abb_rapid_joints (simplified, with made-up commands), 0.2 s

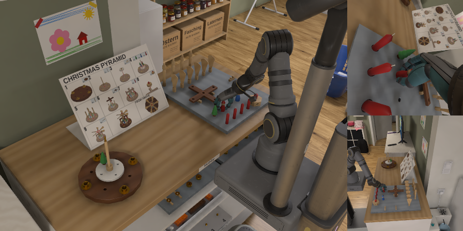R joints 26 24 -14 123 -110 -46 31, 409 -145 34, 16 -13 -98, 64 77 0, 15, tips 13 25 104, 20 54 105, 6 53 105. Torso joints 584. Base. Camera -308 861 971, 56 -54 -63, -69 -72 1
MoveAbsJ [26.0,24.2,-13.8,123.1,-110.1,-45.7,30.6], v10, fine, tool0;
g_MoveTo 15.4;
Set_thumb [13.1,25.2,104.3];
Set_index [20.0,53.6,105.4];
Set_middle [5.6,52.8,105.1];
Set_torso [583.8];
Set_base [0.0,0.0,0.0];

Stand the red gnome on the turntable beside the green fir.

MoveAbsJ [25.5,22.5,-14.3,123.2,-111.7,-46.2,32.6], v40, fine, tool0;
g_MoveTo 0.4;
Set_thumb [13.9,35.5,101.0];
Set_index [19.0,46.7,103.6];
Set_middle [5.0,47.6,103.1];
Set_base [0.1,0.2,0.0];
